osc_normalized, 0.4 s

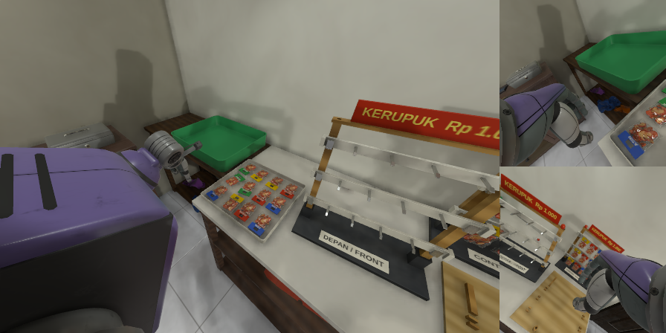R 421 -361 1177, 6 1 -100, 99 12 6, 30, tips 15 24 124, 21 69 125, 3 69 125, -12 70 121. L 358 553 863, 17 -4 -99, -21 -98 0, 33, tips 15 -23 124, 24 -71 125, 6 -71 125, -10 -40 66. Base. Head 42 38. Camera 164 57 1278, 59 53 -62, 67 -74 0

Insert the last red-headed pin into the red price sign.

[0.000, 0.000, 0.000, 0.000, 0.000, 0.000, 0.37, 0.000, 0.000, 0.000, 0.000, 0.000, 0.000, 0.000, 0.000, 0.000, 0.000, 0.000, 0.000, 0.000, 0.000, 0.000, 0.000, 0.000, 0.000, 0.32, 0.000, 0.000, 0.000, 0.000, 0.000, 0.000, 0.000, 0.000, 0.000, 0.000, 0.000, 0.000, 0.013, 0.414, -0.325, 0.000, 0.000]
